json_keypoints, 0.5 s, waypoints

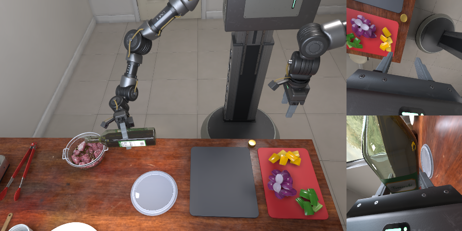R 550 -580 115, 94 34 -1, 0 -2 -100, 61. L 460 40 215, 0 0 -100, -100 0 0, 59. Camera 1135 -288 963, -65 -10 -76, -6 100 -8
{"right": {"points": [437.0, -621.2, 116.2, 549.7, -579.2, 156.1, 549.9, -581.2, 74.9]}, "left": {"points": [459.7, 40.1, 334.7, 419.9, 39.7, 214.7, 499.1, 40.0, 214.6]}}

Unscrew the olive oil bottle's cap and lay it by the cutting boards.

{"right": {"points": [436.6, -621.3, 117.7, 549.3, -579.6, 152.5, 549.4, -581.3, 81.2]}, "left": {"points": [458.9, 40.5, 334.9, 419.5, 40.4, 214.9, 498.7, 40.7, 215.0]}}
